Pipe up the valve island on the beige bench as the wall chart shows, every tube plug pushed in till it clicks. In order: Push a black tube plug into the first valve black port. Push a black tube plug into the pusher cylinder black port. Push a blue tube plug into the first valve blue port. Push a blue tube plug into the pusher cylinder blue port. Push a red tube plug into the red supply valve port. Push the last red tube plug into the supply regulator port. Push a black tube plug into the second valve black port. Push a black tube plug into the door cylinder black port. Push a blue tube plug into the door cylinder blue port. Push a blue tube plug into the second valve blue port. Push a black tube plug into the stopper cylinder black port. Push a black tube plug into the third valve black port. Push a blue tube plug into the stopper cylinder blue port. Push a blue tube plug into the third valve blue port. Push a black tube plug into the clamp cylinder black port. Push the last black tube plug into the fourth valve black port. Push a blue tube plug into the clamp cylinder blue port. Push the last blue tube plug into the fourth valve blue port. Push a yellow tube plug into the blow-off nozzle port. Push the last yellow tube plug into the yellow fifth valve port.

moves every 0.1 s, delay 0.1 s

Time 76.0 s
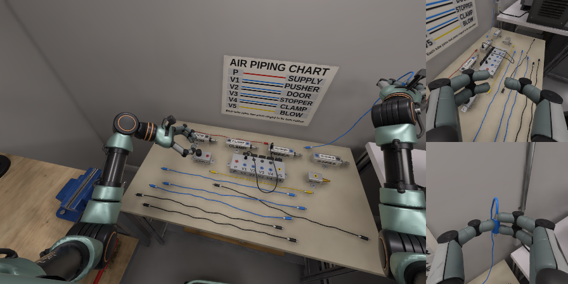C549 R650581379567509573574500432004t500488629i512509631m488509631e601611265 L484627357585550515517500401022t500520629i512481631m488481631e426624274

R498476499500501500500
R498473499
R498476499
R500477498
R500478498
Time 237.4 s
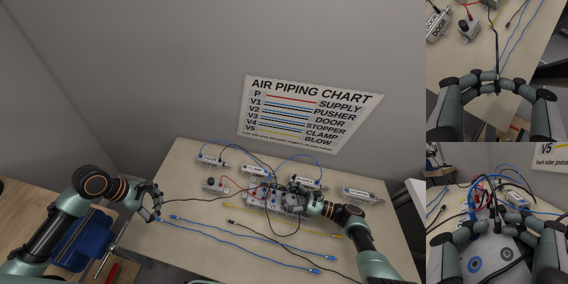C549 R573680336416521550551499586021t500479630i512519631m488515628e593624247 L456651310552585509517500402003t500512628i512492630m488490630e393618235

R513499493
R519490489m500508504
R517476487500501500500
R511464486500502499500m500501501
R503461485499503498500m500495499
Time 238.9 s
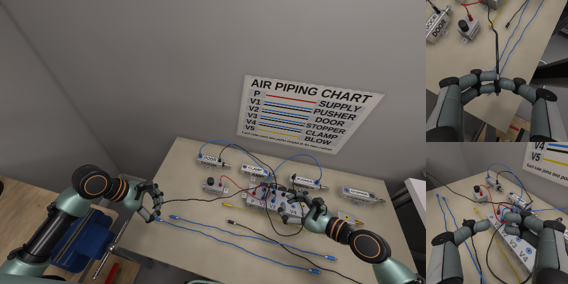C549 R557652312448550569579499561021t500480629i512519631m488519631e603612194 L456651310552585509517500402003t500512628i512492630m488490630e392618234

R478507483493510495500
R479511484493510496500
R480513484493510496500
R481514485493509496500
R484514488494507497500
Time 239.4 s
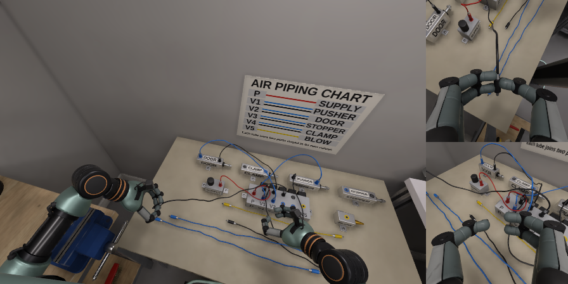C549 R547659304466562570590499544021t500480629i512519631m488519631e565620183 L456651310552585509517500402003t500512628i512492630m488490630e393618235

R491509493496504499500
hold
hold
hold
hold
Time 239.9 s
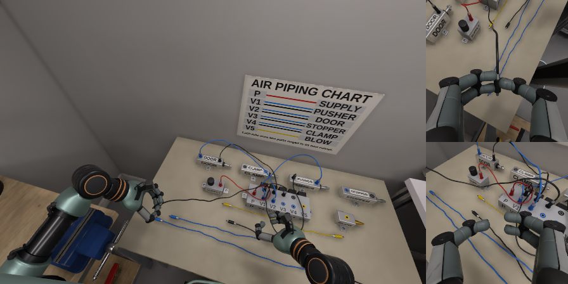C549 R544661302469565569591500541021t500480629i512519631m488519631e555620182 L456651310552585509517500402003t500512628i512492630m488490630e393618234

hold
hold
hold
hold
B500498497
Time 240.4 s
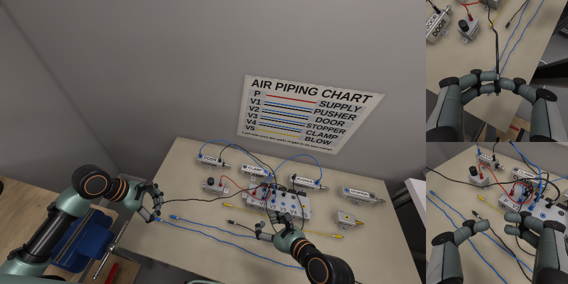C549 R544661302469565569591500541021t500480629i512519631m488519631e555620182 L456651310552585509517500402003t500512628i512492630m488490630e393618234

B501493489
R501500499 B501484477
B500476465
B500468453
B500462444
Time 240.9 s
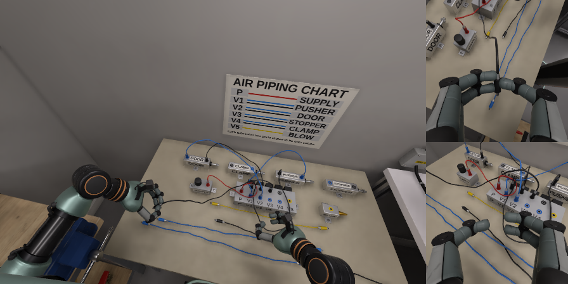C549 R545661302469565569591500541021t500480629i512519631m488519631e557620182 L457651310552585509517500402003t500512628i512492630m488490630e394618234

B500456435
B499452430
B499451428
B498449424
B498449423
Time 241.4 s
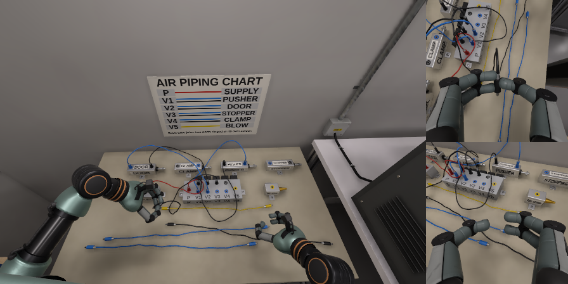C549 R544661301469565569591500541021t500480629i512519631m488519631e555620182 L456651310552585509517500402003t500512628i512492630m488490630e393618234

B499451427
B499454431
B499457436
B500464446
B500469453
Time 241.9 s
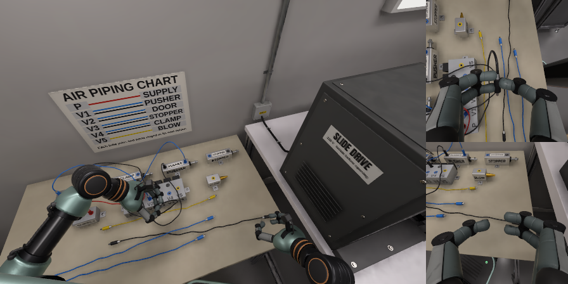C549 R544661302468565569591500541021t500480629i512519631m488519631e554620182 L456651310552585509517500402003t500512628i512492630m488490630e392618234

B500477465
B500484476
B501492488
hold
hold
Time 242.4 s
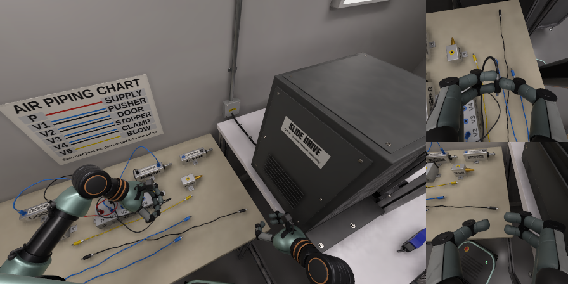C549 R544661302468565569591500541021t500480629i512519631m488519631e554620183 L456651310552585509517500402003t500512628i512492630m488490630e392618235

hold
hold
hold
hold
hold
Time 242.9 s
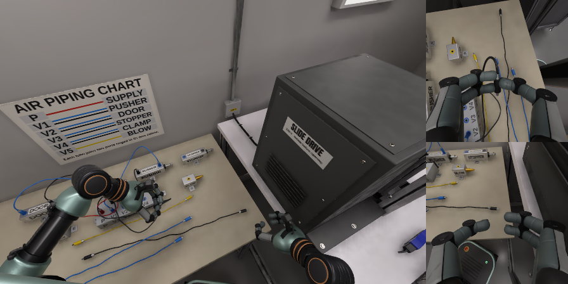C549 R544661302469565569591500541021t500480629i512519631m488519631e555620183 L456651310552585509517500402003t500512628i512492630m488490630e393618235

hold
R500496499501500500500 L504499512501496497500
R500493499502500501500 L510498526502492493500
R501489500503500502500 L516497540503488489500
R502486500504500502500 L520497551504484487500
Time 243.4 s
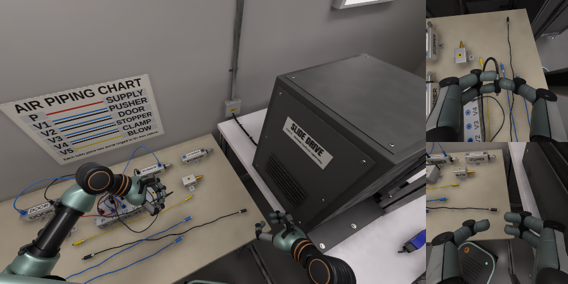C549 R544657302468562571591500541021t500480629i512519631m488519631e557619181 L461650324560577520531500405003t500512628i512492630m488490630e400622238

R501486499505500502500 L521498555506483486500
R500486499506500503500 L521499556507483486500
R500488499507500503500 L521499556508482487500
R501491499507500503500 L521499555509482488500
R501495499507500503500 L521500555510482488500
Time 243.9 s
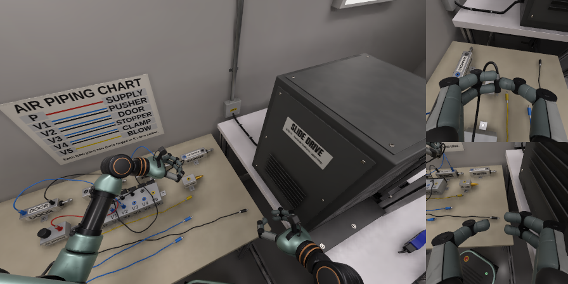C549 R544651302465552578591500541021t500480629i512519631m488519631e562616177 L473649356566556549560500420003t500512628i512492630m488490630e421631249

R501498499507500503500 L522502555511482488500
R500499498507500503500 L522504556512482489500
R500499498507500503500 L521507555512482490500
R500500499507500503500 L520512553512482491500
R500500499507500503500 L519517549512484492500
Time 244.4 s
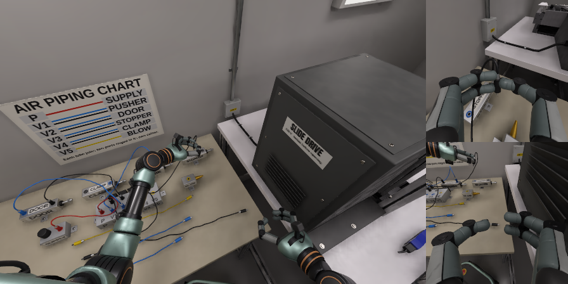C549 R544651302462541583591500541021t500480629i512519631m488519631e565614175 L483653384556533576580500440003t500512628i512492630m488490630e443631261

R500500499505500503500 L514521535509488495500
R500500499504500502500 L506523518505492498500
R499500498503500501500 L503524511503495499500
R499499498503500501500 L502523509502496499500
R500499499503500501500 L501524505
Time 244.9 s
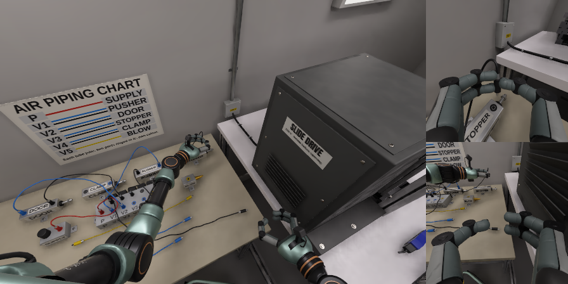C549 R544651302461533586591500541021t500480629i512519631m488519631e566613174 L488665397547521586588500452003t500512628i512492630m488490630e450627272

R501500500502500501500 L501521502501499500500
L500511501
R500499499501500500500
hold
hold
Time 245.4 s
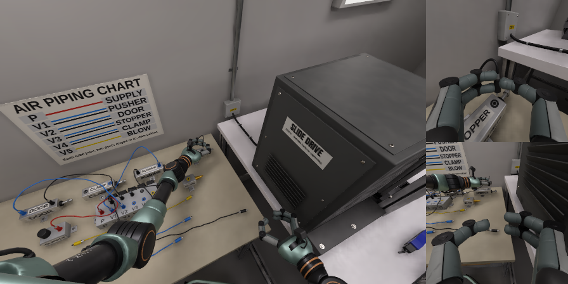C549 R544651301461531587591500541021t500480629i512519631m488519631e566613174 L488671397546521586588500453003t500512628i512492630m488490630e450625276

R499499499
L499499499
L498505500
L497512501
L497513501
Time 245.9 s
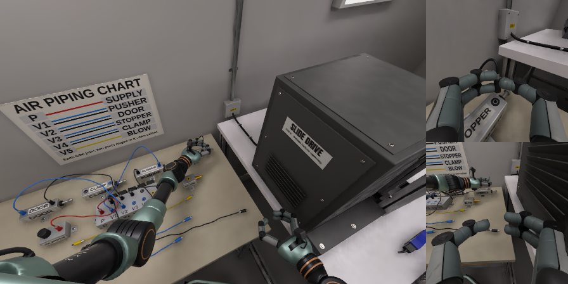C549 R544651302461531587591500541021t500480629i512519631m488519631e566613174 L487674398546521586588500453003t500512628i512492630m488490630e450623278

L498509500
L499505499
L499504499
L499503497
L498503493
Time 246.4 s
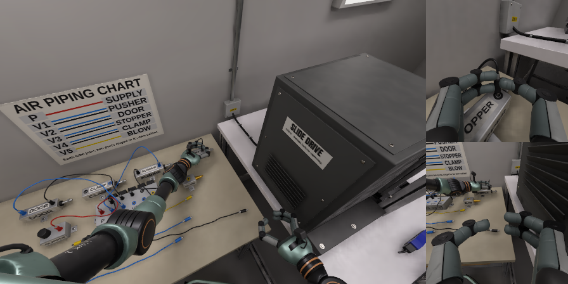C549 R544651302461531587591500541021t500480629i512519631m488519631e566613174 L486677398546520586588500453003t500512629i512492630m488491630e450621282

L497504490t500484489i500514492m500515492
L496505489
L497506491
Lt500482488i500514492m500516490
hold
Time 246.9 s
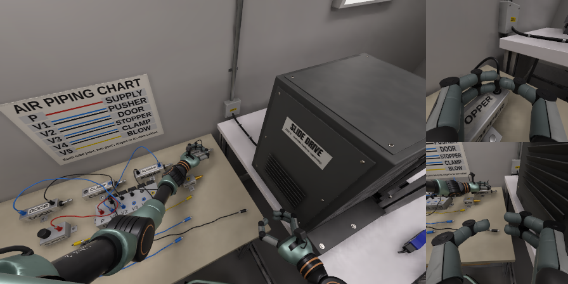C549 R544651302461531587591500541021t500480629i512519631m488519631e566613174 L486678396546520587588501453003t500512630i512492630m488490632e449623279

L498505495
Lt500482487i500515491m500518489
hold
hold
L498506495
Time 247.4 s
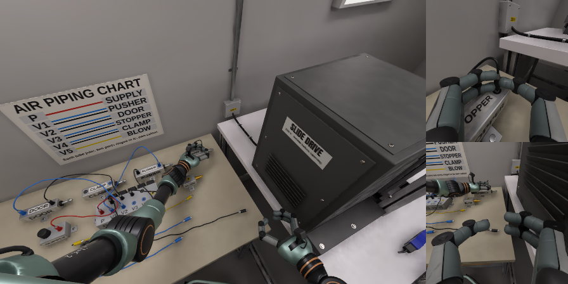C549 R544651302461531587591500541021t500480629i512519631m488519631e566613174 L486678396546520587588501453003t500512631i512492631m488490633e449623279

L498507495
L498509495
L498511494
L498511495
L499512496
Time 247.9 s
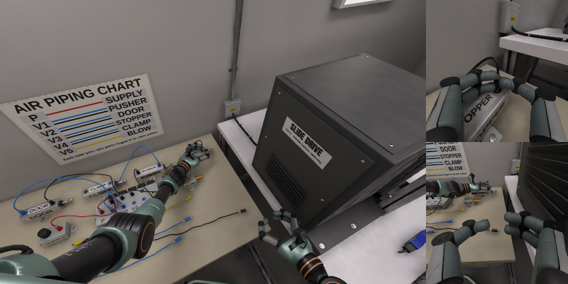C549 R544651302461530587591500541021t500480629i512519631m488519631e566613174 L486678396546519587588501453003t500512631i512492631m488490633e449622281

L499511496
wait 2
Li500516490
Lt500485488i500512492m500514490
Lt500495494i500502496m500504494
Lt500505499i500492499m500494497
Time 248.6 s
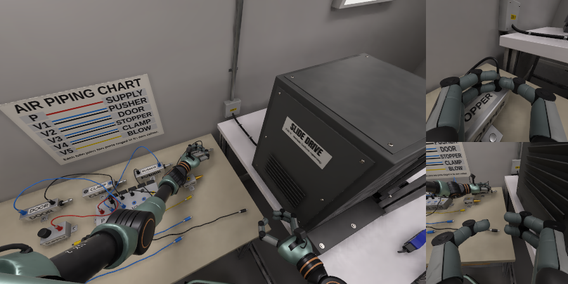C549 R544651302461530587591500541021t500480629i512519631m488519631e566613174 L486679396546519587588501453003t500512630i512492631m488490633e449621282

Lt500508500i500489500m500491498
Lt500509501i500489501m500491499
Lt500506500i500492501m500492500
Lt500502500i500497501m500492501
Li500501500m500493502
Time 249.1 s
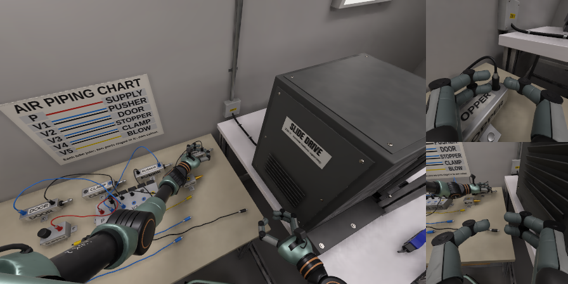C549 R544651302461530587591500541021t500480629i512519631m488519631e566613174 L486680396546520586588501453021t500520629i512480630m488483629e449621282

L494502492t500499500i500501500
L490497484i500501500m500494503
L489488480
L491477481m500499501
L493469483500501500500m500503500
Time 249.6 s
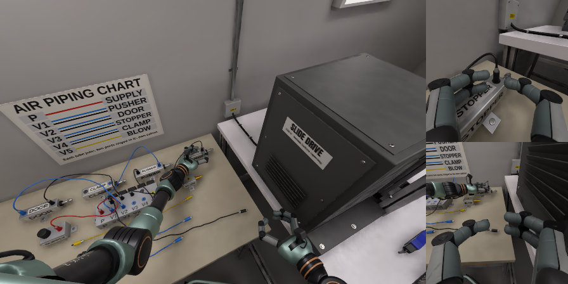C549 R544651302461531587591500541021t500480629i512519631m488519631e566613174 L483677389546521586588501453023t500520629i512481631m488477631e447629266

L494469484499501500500m500504499
L497468482498503501500m500504499
L499466480497504501500
L499466476496505502500
L499470465495508503500
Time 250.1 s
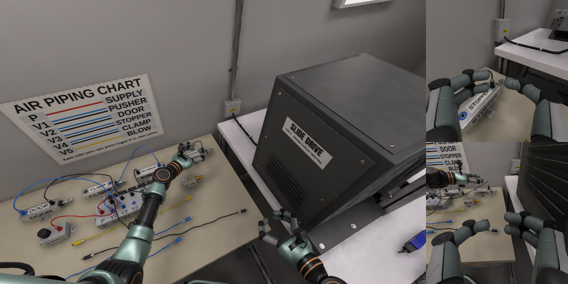C549 R544651302461531587591500541021t500480629i512519631m488519631e566613174 L481659380550525583586500449021t500519629i512481631m488481631e444633251

L499476453493511505500
L499485446491513506500
L500493445491513506500
L500498448492513506500
L501500453493512505500
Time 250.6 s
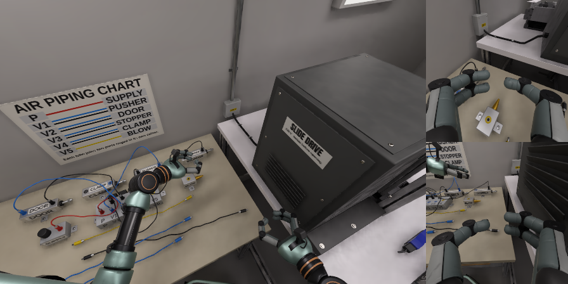C549 R544651302461530587591500541021t500480629i512519631m488519631e566613174 L481651353561543567574500432021t500519629i512481631m488481631e436634234

L501501463495510504500
L501502474496507503500
L500501486498504502500
hold
hold
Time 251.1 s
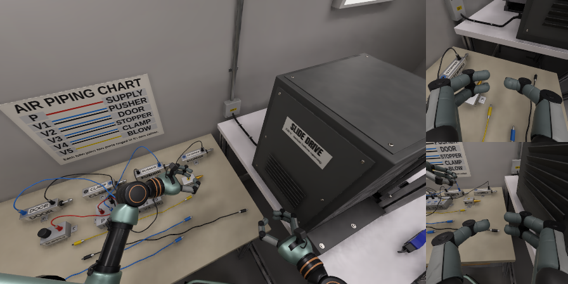C549 R544651302461530587591500541021t500480629i512519631m488519631e566613174 L482652338566551555564499424021t500519629i512481631m488481631e433633228

hold
hold
B500501501
B497503507
B492508520
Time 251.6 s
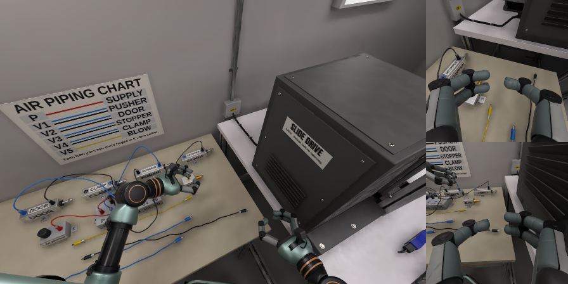C549 R544651302461530587591500541021t500480629i512519631m488519631e566613174 L482652338566551555564499423021t500519629i512481631m488481631e432633227

B487514535
B482519548
B477522558
B474525566
B472527572
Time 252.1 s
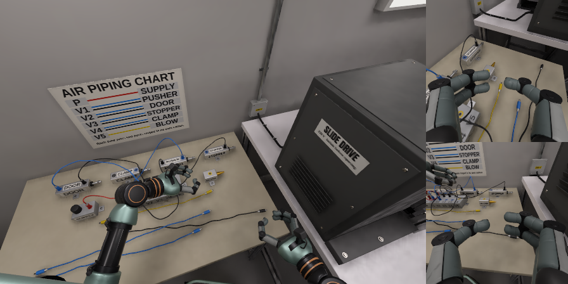C549 R544651301461531587591500541021t500480629i512519631m488519631e565613174 L482652338566551555564499423021t500519629i512481631m488481631e430633224

B473527571
B472527572
B475525566
B477522560
B481518549
